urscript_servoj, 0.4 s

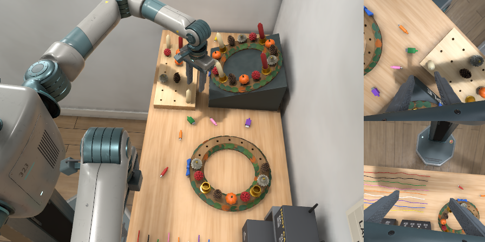R joints 114 30 -73 120 -57 103 -83, 412 -101 378, 0 0 -100, 0 100 0, 128. L joints 101 77 -99 109 -87 90 -93, 508 498 143, 0 -1 -100, -82 57 -1, 52. Torso joints 743. Base. Camera 578 -341 1091, -9 57 -82, 99 14 -1
servoj([1.9873, 0.5248, -1.2698, 2.0899, -0.9902, 1.8023, -1.4516]) # right
rq_move(0) # right
servoj([1.7633, 1.3357, -1.7288, 1.8964, -1.5186, 1.5750, -1.6162]) # left
rq_move(152) # left
set_torso([0.743])
set_base([0.000, 0.000, 0.0000])

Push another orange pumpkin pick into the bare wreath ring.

servoj([1.9866, 0.5252, -1.2704, 2.0893, -0.9914, 1.8030, -1.4527]) # right
servoj([1.7543, 1.5386, -1.6909, 1.8328, -1.5528, 1.6296, -1.9032]) # left
set_base([0.000, 0.000, 0.0003])
